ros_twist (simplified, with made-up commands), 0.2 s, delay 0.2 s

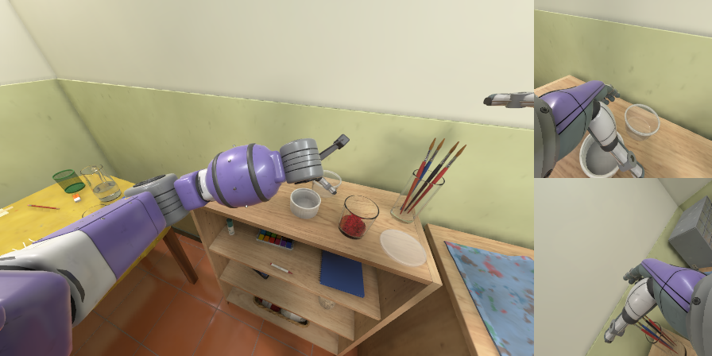R 532 -218 1305, 89 43 -14, 44 -90 3, 96, tips 15 -12 123, 21 106 124, 4 106 125, -13 107 122. L 592 51 1053, 44 -46 -77, -72 -70 1, 96, tips 15 28 114, 21 -117 117, 4 -118 118, -13 -116 116. Camera 150 33 1367, 74 29 -61, 37 -93 0

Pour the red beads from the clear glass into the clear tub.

right_twist: {linear: {x: 0.000, y: 0.001, z: 0.000}, angular: {x: 0.00, y: 0.00, z: 0.00}}
right_gripper: {position: 0.096}
right_thumb: {thumb_x: 0.000, thumb_y: 0.000, thumb_z: 0.000}
right_index: {index_x: 0.000, index_y: 0.000, index_z: 0.000}
right_middle: {middle_x: 0.000, middle_y: 0.000, middle_z: 0.000}
right_ring: {ring_x: 0.000, ring_y: 0.000, ring_z: 0.000}
left_twist: {linear: {x: -0.147, y: -0.096, z: 0.037}, angular: {x: -0.14, y: -0.11, z: -0.83}}
left_gripper: {position: 0.096}
left_thumb: {thumb_x: 0.000, thumb_y: 0.000, thumb_z: 0.000}
left_index: {index_x: 0.000, index_y: 0.000, index_z: 0.000}
left_middle: {middle_x: 0.000, middle_y: 0.000, middle_z: 0.000}
left_ring: {ring_x: 0.000, ring_y: 0.000, ring_z: 0.000}
